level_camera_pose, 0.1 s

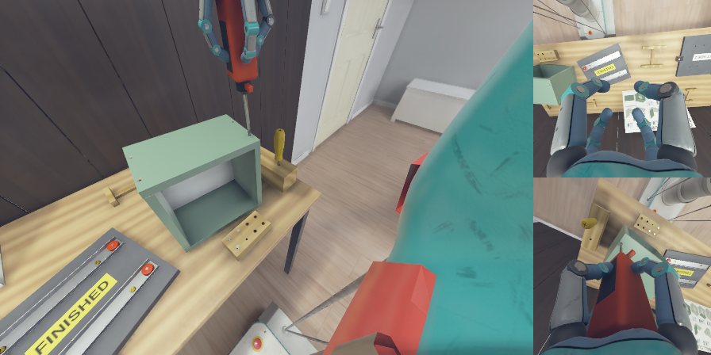R -43 66 344, -2 100 2, -88 0 -48, 34, tips 0 -25 120, 24 0 120, 0 23 122, -24 0 122. L -394 -60 -105, 1 100 0, -5 0 -100, 48, tips 0 31 123, 31 0 123, 0 -30 123, -30 0 123. Base. Head -46 46. Camera 461, 0 72 70, 100 0 0
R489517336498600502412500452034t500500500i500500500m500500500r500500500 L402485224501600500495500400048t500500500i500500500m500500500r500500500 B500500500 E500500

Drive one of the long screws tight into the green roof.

R490521336500600501412500453019t500541469i452500451m500451447r550500447 L401485224501600499495500400048t500501500m500499500r499500500
